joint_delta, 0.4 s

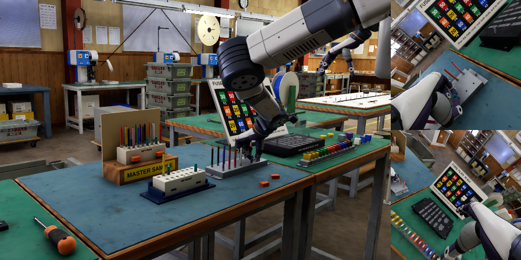R joints 10 139 -50 130 -35 3 154, 356 -471 322, 0 0 -100, 100 0 0, 96, tips 15 -12 123, 21 106 124, 4 106 125, -13 107 122, -28 104 102. L joints 64 9 -111 84 -164 52 -93, 511 -87 26, 8 -4 -100, -90 43 -9, 0, tips 18 -36 106, 19 -55 107, 7 -44 70, -10 -41 62, -21 -39 56. Torso joints 814. Base. Camera -24 963 372, 58 -79 -20, -80 -59 2

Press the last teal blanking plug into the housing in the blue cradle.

R500501500501500500500500 L563531520593558552481500t502486492i503513492m500500496r500500496l500500498 B500500500
